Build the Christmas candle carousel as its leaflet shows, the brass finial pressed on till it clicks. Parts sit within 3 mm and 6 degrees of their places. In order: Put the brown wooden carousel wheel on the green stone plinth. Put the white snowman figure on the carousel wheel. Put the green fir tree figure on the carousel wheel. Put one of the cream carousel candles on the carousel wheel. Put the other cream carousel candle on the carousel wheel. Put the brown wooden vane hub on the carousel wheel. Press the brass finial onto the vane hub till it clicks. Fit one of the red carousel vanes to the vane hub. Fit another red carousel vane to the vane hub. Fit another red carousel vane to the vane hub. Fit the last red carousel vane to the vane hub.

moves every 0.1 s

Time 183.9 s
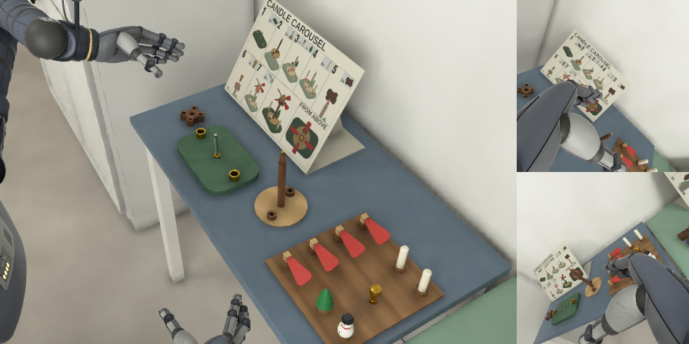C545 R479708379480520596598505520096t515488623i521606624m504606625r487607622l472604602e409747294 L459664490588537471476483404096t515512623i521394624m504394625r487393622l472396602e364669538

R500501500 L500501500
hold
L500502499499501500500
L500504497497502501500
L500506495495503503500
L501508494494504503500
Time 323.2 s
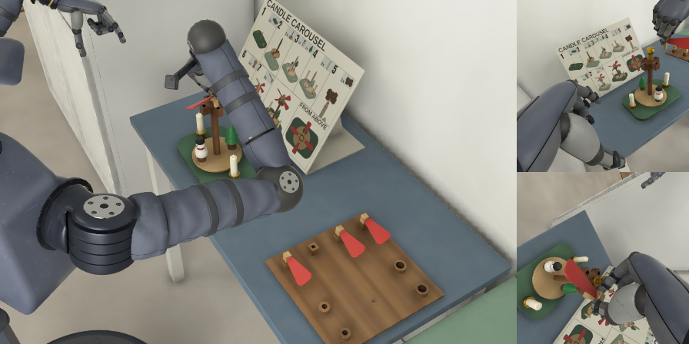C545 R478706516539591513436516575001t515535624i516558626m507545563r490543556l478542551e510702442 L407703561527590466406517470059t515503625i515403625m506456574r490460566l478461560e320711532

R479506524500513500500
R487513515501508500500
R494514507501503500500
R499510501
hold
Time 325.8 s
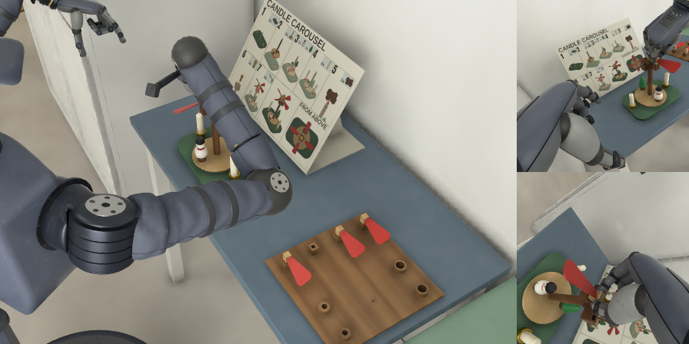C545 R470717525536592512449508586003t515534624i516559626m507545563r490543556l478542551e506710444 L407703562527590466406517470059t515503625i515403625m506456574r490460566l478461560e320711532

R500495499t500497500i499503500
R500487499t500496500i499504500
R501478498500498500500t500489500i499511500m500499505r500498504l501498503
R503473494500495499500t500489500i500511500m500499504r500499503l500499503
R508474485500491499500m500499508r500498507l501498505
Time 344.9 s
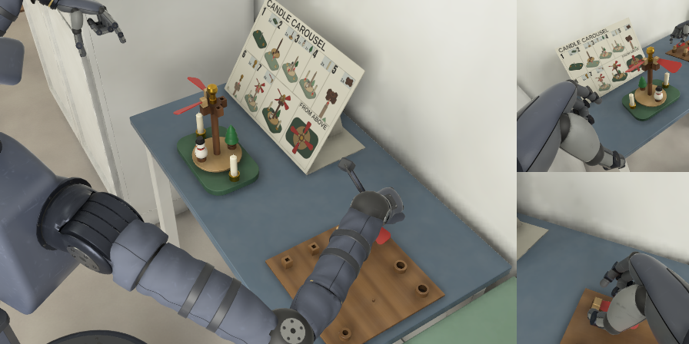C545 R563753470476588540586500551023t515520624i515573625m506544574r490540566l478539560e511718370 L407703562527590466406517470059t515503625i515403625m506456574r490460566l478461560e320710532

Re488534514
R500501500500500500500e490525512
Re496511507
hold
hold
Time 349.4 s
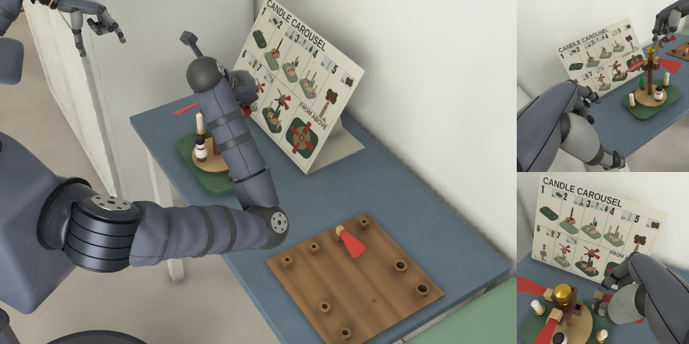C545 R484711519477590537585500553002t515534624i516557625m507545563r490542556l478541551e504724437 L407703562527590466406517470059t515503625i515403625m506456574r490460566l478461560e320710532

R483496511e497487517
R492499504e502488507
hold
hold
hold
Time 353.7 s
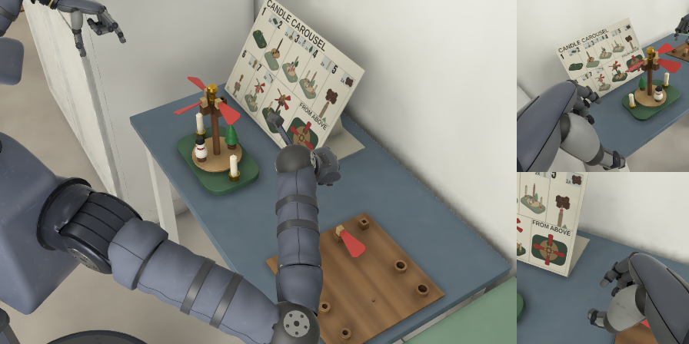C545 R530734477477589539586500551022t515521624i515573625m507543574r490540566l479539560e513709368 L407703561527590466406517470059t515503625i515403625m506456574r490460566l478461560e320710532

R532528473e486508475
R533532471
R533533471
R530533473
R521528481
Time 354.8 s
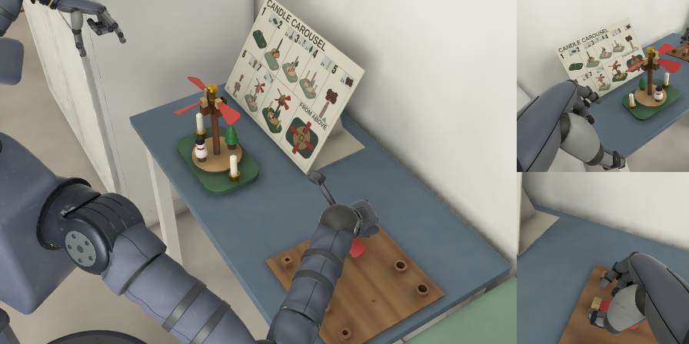C545 R548754461477589539586500551022t515521624i515573625m507543574r490540566l479539560e503719357 L407703561527590466406517470059t515503625i515403625m506456574r490460566l478461560e320710532

hold
hold
R500500500
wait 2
R499507500t500502500i500499500
R499513500501501500500t500505500i500495500
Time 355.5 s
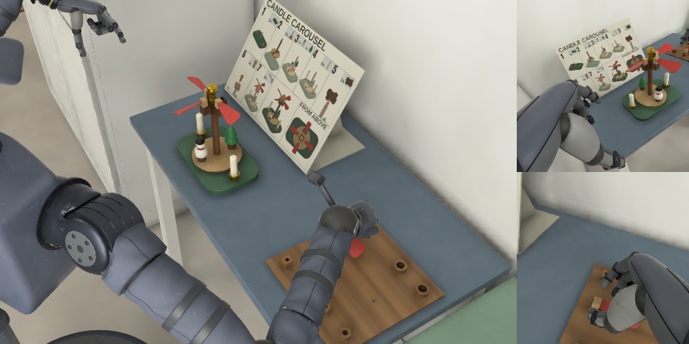C545 R548754461477589539586500551022t515521624i515573625m507543574r490540566l479539560e503719357 L407703561527590466406517470059t515503625i515403625m506456574r490460566l478461560e320710532

R500515500
R500514500t500504500i500495500
R500509500t500504500i500495500
Rt500504500i500495500
Rt500504500i500495500
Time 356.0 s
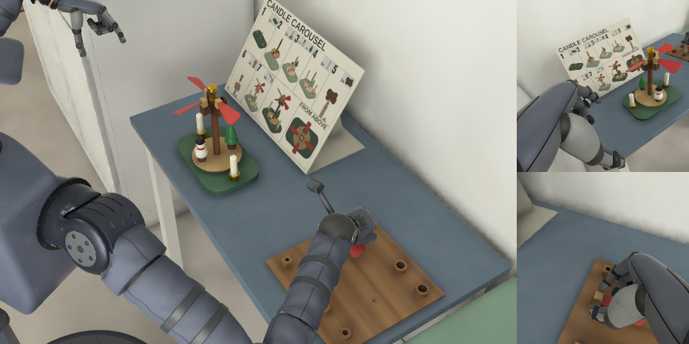C545 R548759461477589540587500550011t515528624i515565625m507543574r490540566l479539560e502722357 L407703562527590466406517470059t515503625i515403625m506456574r490460566l478461560e320710532

Rt500504500i501495500
Rt500504500i501495500
Rt500504500i501495500
Rt500504500i500495500
Rt500504500i500495500
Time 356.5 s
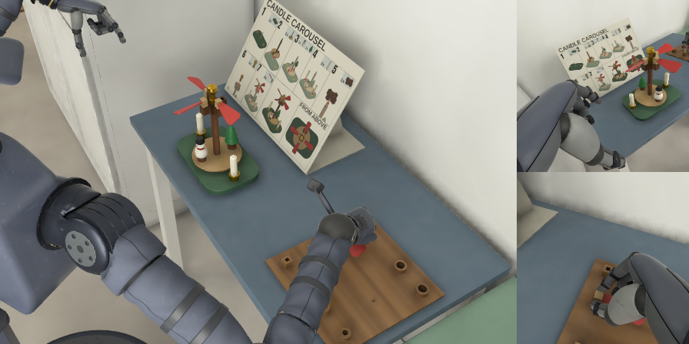C545 R548759461477589540587500550003t515533625i516559626m507543574r490540566l479539560e502722357 L407703561527590466406517470059t515503625i515403625m506456574r490460566l478461560e320710532

Rt500502499i500497499
Rt500506498i501493497m500500499r500500498l500500499
Rt501511496i502490496m500500497r500500497l500500497
Rt501512496i502490496
R500500500m500500497r500500497
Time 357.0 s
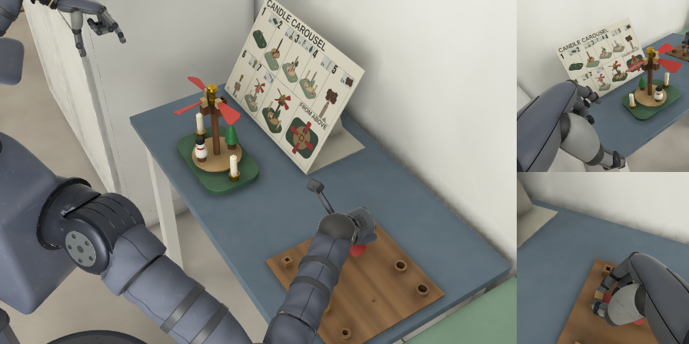C545 R548759461477589540587500550001t515534624i516557625m507543571r490540563l479539557e502722357 L407703561527590466406517470059t515503625i515403625m506456574r490460566l478461560e320710532

R500494500i502489497m500500497r500500497l501501498
R500487500m500500497l501501498
R500480502500499500500i501489496m500500497r500500497l501501498
R498475505500497500500m500500497l500500498
R494473513500492500500m500500497r500500497l500500498
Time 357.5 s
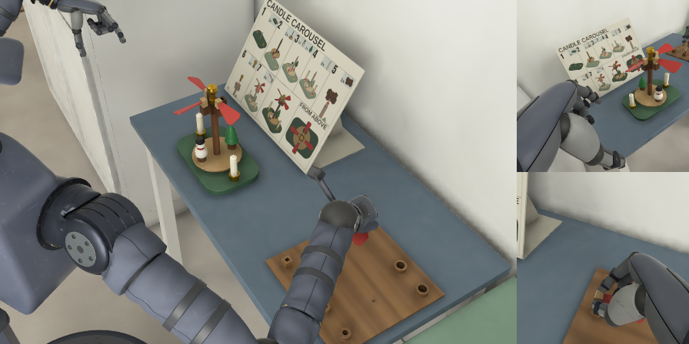C545 R548750463476589539585499553001t515534624i516557625m507544567r490540559l479540554e504718358 L407703561527590466406517470059t515503625i515403625m506456574r490460566l478461560e320710532

R490474521499487500500e520471512
R488477526499484500500m500500497r499501498l500500498
R487479528500484500500
R485481529500484500500e512504529
R482482531500483500500m500501499r500501499l500501499e509519538
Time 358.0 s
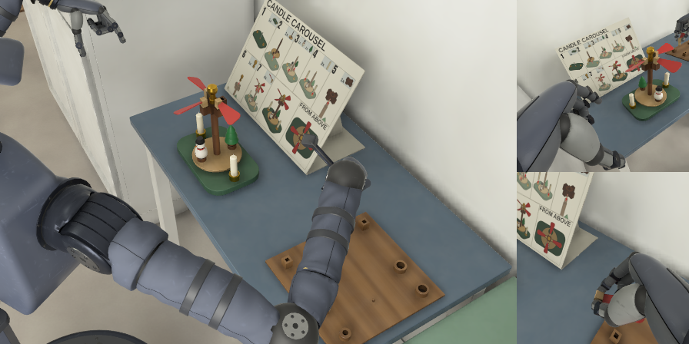C545 R540737477466589529566500575001t515534624i516557625m507544564r490541557l479540552e513710368 L407703561527590466406517470059t515503625i515403625m506456574r490460566l478461560e320710532

R480483534500481500500
R479482535500481499500
R477482535501481499500r500501499
R477483534501482500500
R477484533500482500500
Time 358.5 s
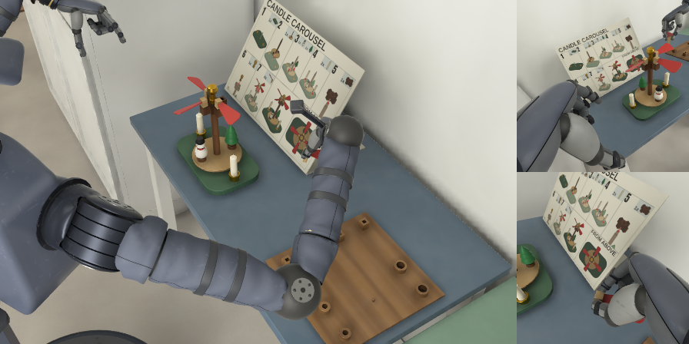C545 R528728495459590516536500593002t515534624i516557625m507545563r490542556l478541551e516718393 L407703561527590466406517470059t515503625i515403625m506456574r490460566l478461560e320710532

R476484533500482499500
R475484533500482499500
R474484532500481499500
R474485531500481499500
R474485531500482500500
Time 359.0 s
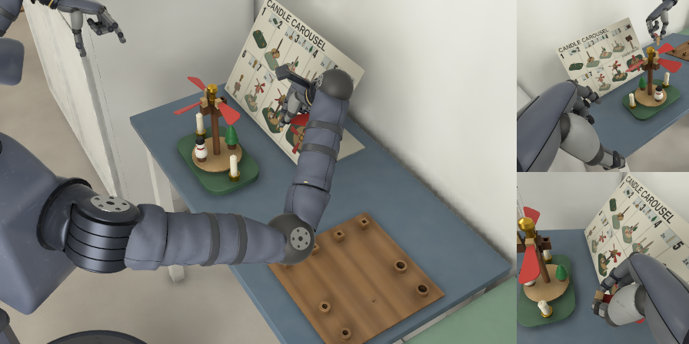C545 R515719512457590501502500600002t515534624i516557625m507545563r490542556l478541551e515715419 L407703562527590466406517470059t515503625i515403625m506456574r490460566l478461560e320710532

R472485531501482500500
R471486530501482499500
R470487528500482499500
R469487527500482499500
R466488525500482499500
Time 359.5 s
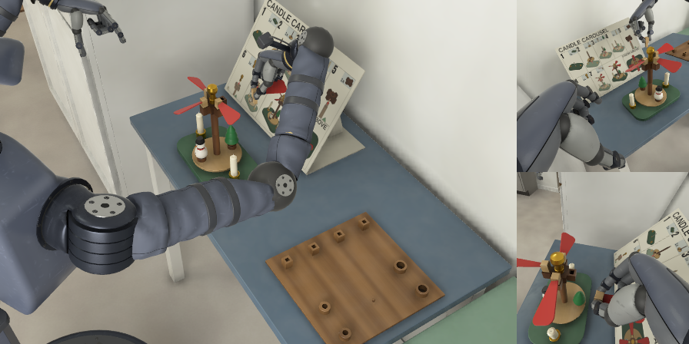C545 R499711528460591486468500595002t515534624i516557625m507545563r490542556l478541551e508706443 L407703562527590466406517470059t515503625i515403625m506456574r490460566l478461560e320710532

R464489523500482499500
R465493517501484500500
R466498510501486500500
R473503501500491500500
R482505496500496500500
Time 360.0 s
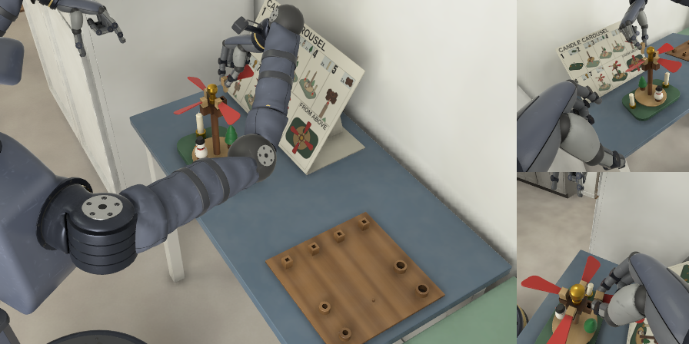C545 R483709534465591478446500584002t515534624i516557625m507545563r490542556l478541551e499700456 L407703562527590466406517470059t515503625i515403625m506456574r490460566l478461560e320710532

R491506495
hold
hold
hold
R500502499501501501500
R501504498501503502500
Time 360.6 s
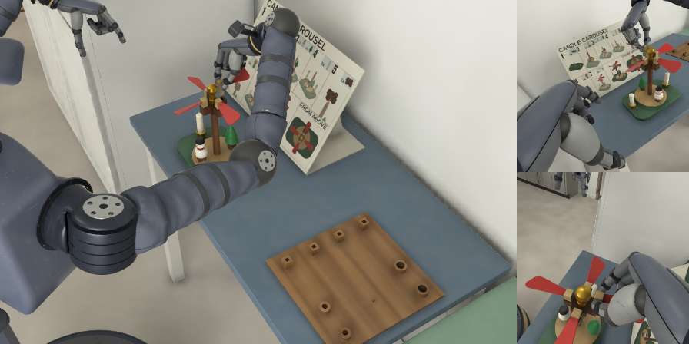C545 R481710532464591478446499584002t515534624i516557625m507545563r490542556l478541551e499703455 L407703562527590466406517470059t515503625i515403625m506456574r490460566l478461560e320710532

R501506498501503502500
R501507498502503501500
R500507499
R500507500
R500509500
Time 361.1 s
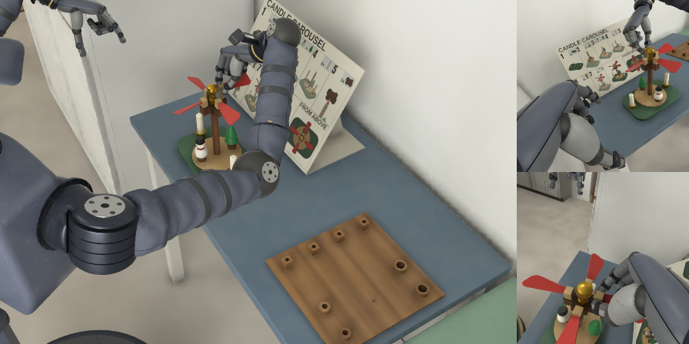C545 R481713532462591482450496586002t515534624i516557625m507545563r490542556l478541551e500708452 L407703561527590466406517470059t515503625i515403625m506456574r490460566l478461560e320710532

R500510500
R500510500
R500509500
R500506500
hold
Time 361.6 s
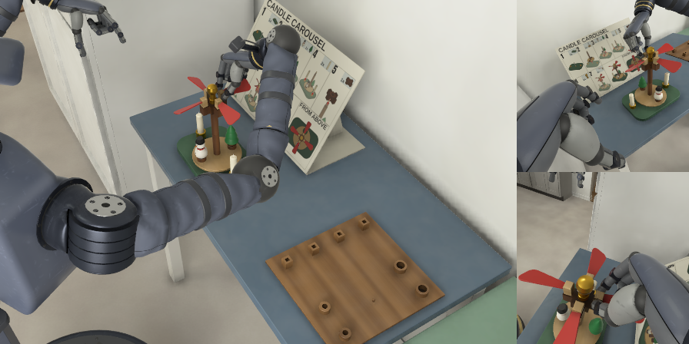C545 R481717532462591481450497586002t515534624i516557625m507545563r490542556l478541551e500710452 L407703562527590466406517470059t515503625i515403625m506456574r490460566l478461560e320710532

hold
R500501499500502500500
R501502498500504500500
R501502498500506500500e506501492
R501501498500506500500
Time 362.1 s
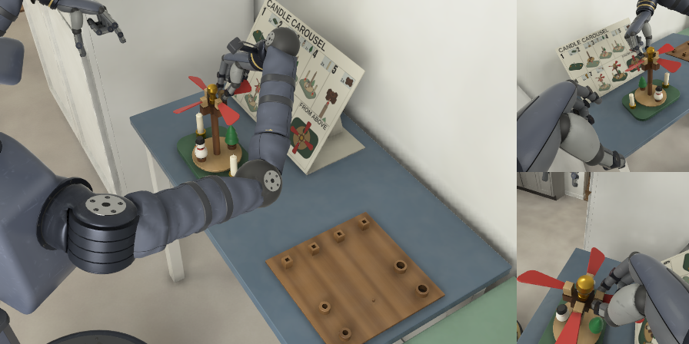C545 R481717532461591484455497589002t515534624i516557625m507545563r490542556l478541551e501711450 L407703562527590466406517470059t515503625i515403625m506456574r490460566l478461560e320710532

hold
hold
hold
R500501500500500501500t501505499i501494499
Rt499500500i500500501
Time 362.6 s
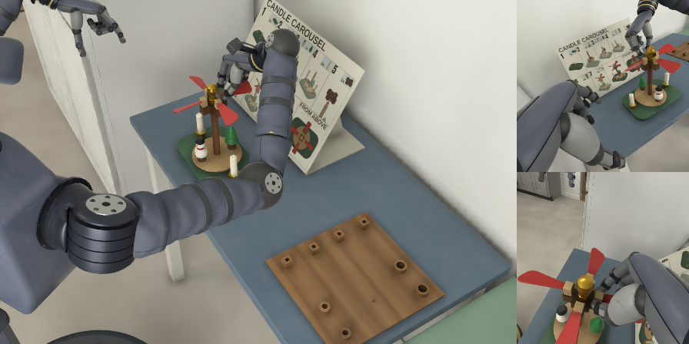C545 R481717531460590485457496590002t515534624i516558626m507545563r490542556l478541551e502711448 L407703562527590466406517470059t515503625i515403625m506456574r490460566l478461560e320710532

Rt500498500i500501500
R500501500500500499500t500497500i500502499
R500495500t500496500i499503499
R500487499t500492500i499510500m500500502r500499502l500499501
R500479498500501500500t500485500i499517500m500497504r500497503l501497503
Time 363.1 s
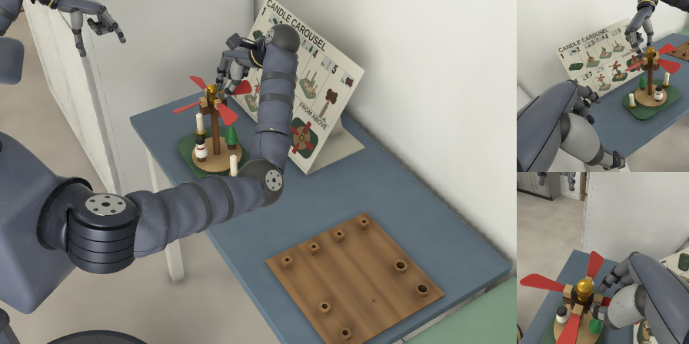C545 R481715531461591485457497590010t515529624i515562625m507545563r490542556l478541551e502710449 L407703562527590466406517470059t515503625i515403625m506456574r490460566l478461560e320710532

R502475495500503500500t500478500i499523500m500499507r500498506l501498505
R508475484500508500500t500480500i500521500m499500506r500499504l500499503
R514480471500513500500m499501506r500500503l500500502
R520487458500517501500m500500505r500500502l500500502
R523494451500518501500m500500503r500500502
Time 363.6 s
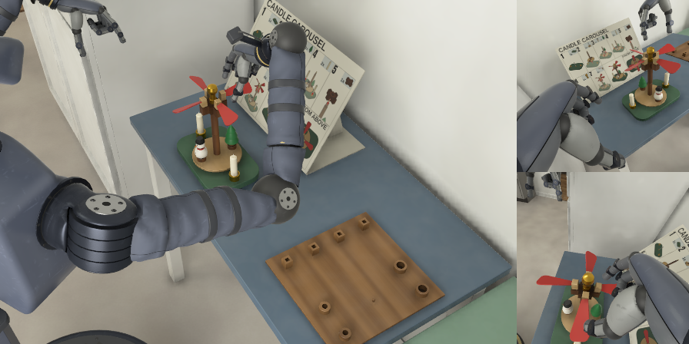C545 R488703517458591494478496597046t515505624i515589626m506543573r490540562l478539556e509710438 L407703562527590466406517470059t515503625i515403625m506456574r490460566l478461560e320710532

R524500449500518500500r500500502
R524503450499519500500r500500502l501500502
R524504450499519501500r500500502
R524504449499518501500r500500502
R522504452499517500500l500500501
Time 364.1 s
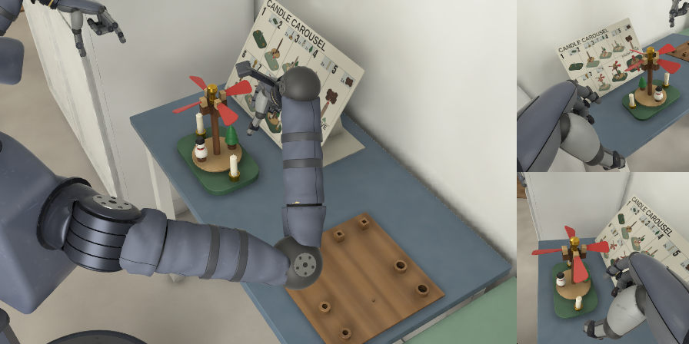C545 R500703491458590509513496599047t515504624i515589625m506543574r490540565l479539559e518714405 L407703562527590466406517470059t515503625i515403625m506456574r490460566l478461560e320710532

R520505457500515500500
R514505469500510500500
R508505481499505500500
R504503492e501493488
hold
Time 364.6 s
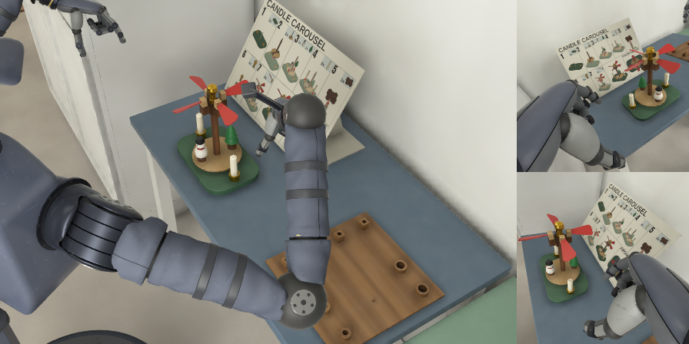C545 R506705479460591514526497597047t515504624i515589625m506543574r490540566l479539559e517711384 L407703562527590466406517470059t515503625i515403625m506456574r490460566l478461560e320710532

hold
hold
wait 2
R500502499
hold
R500502499
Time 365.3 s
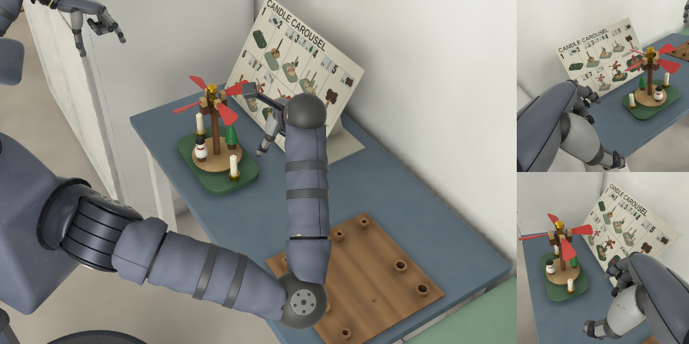C545 R506705479460591514525497597047t515504624i515589626m506543574r490540566l479539559e518711384 L407703562527590466406517470059t515503625i515403625m506456574r490460566l478461560e320710532

hold
hold
hold
hold
hold
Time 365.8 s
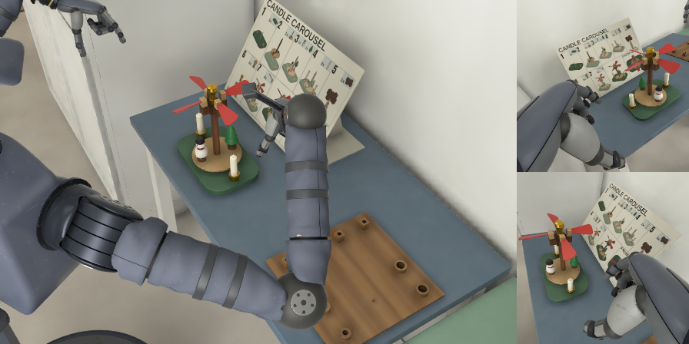C545 R506705479460591514525497597047t515504624i515589625m506543574r490540566l479539559e517711384 L407703561527590466406517470059t515503625i515403625m506456574r490460566l478461560e320710532

hold
hold
hold
hold
hold
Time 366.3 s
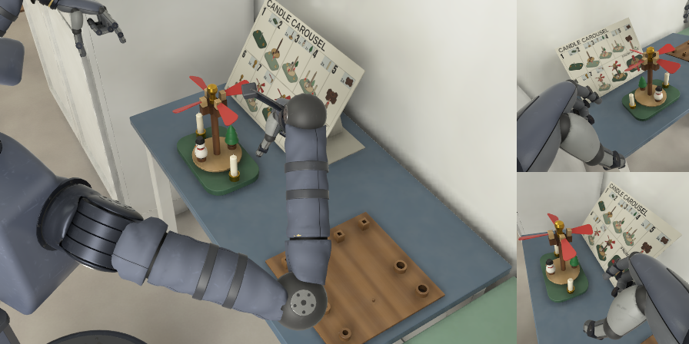C545 R506705479460591514525497597047t515504624i515589626m506543574r490540566l479539559e517711384 L407703561527590466406517470059t515503625i515403625m506456574r490460566l478461560e320710532

done
